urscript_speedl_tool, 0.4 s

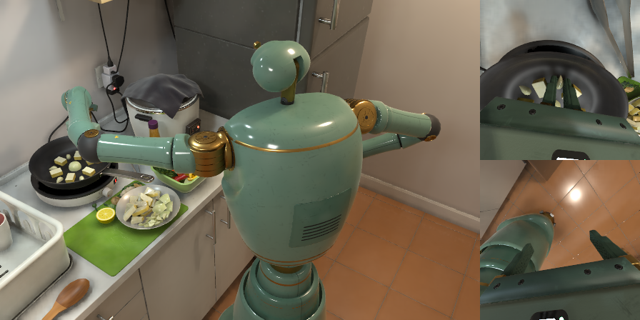R 391 1158 1252, 0 100 0, 91 0 41, 110. L -518 927 1226, 0 100 -1, 90 0 -43, 14. Base. Camera 1869, 1 61 79, 100 -1 0

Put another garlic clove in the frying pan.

speedl(in_tool([0.000, 0.000, 0.000, 0.00, 0.00, 0.00]), a=5) # right
rq_move(0) # right
speedl(in_tool([0.000, -0.001, 0.009, 0.01, 0.01, 0.00]), a=5) # left
rq_move(189) # left
set_base([0.000, 0.000, 0.000])
